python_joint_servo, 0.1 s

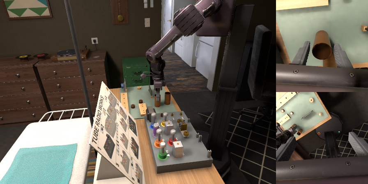R joints 149 -11 -117 70 -77 67 164, 436 88 574, 0 0 -100, 0 -100 0, 110. L joints 49 79 -93 113 -51 -22 134, 298 354 73, 0 0 -100, 31 -95 0, 49. Torso joints 934. Base. Camera 41 1250 595, 35 -81 -46, -93 -38 -5
right.servo_j([2.600, -0.200, -2.047, 1.228, -1.352, 1.169, 2.869])
right.gripper.move(0.110)
left.servo_j([0.857, 1.387, -1.617, 1.965, -0.891, -0.381, 2.333])
left.gripper.move(0.049)
torso.move(0.934)
base.move(0.000, 0.000, 0.000)

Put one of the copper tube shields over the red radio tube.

left.servo_j([0.857, 1.387, -1.617, 1.966, -0.891, -0.382, 2.334])
left.gripper.move(0.034)
